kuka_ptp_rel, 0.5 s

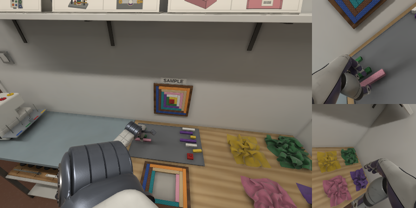R joints 105 10 -74 81 -113 97 -114, 595 35 522, 0 0 -100, 100 0 0, 96, tips 15 -12 123, 21 106 124, 4 106 125, -13 107 122, -28 104 102. L joints -23 26 37 98 16 -57 28, 328 627 40, 3 4 -100, -62 -78 -5, 14, tips 15 -26 124, 16 -67 126, 6 -43 74, -10 -40 66, -21 -39 59. Torso joints 791. Base. Camera 95 75 738, 42 70 -58, 86 -52 0

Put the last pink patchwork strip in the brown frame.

L: PTP_REL {A1 0.63, A2 -0.36, A3 -0.77, A4 -1.94, A5 -0.67, A6 1.41, A7 -0.17}
L: GRIP(13.5)
